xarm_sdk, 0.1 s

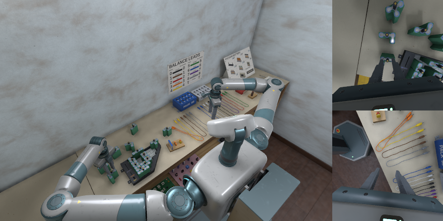R 451 -395 188, 0 0 -100, 87 -50 0, 60. L 560 371 101, 0 0 -100, 42 -91 0, 30. Base. Camera -139 413 1093, 61 -43 -66, -60 -80 -5
right.set_servo_cartesian([451.0, -394.9, 188.2, 179.9, 0.0, 59.9])
right.set_gripper_position(398)
left.set_servo_cartesian([559.7, 370.8, 100.5, -179.8, 0.0, 24.9])
left.set_gripper_position(198)
base.move(0.0, 0.0, 0.0)

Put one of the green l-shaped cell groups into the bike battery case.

right.set_servo_cartesian([451.0, -394.6, 188.2, 179.9, 0.1, 59.9])
left.set_servo_cartesian([560.8, 371.8, 83.0, -180.0, 0.0, 24.9])
base.move(0.0, -0.1, 0.0)
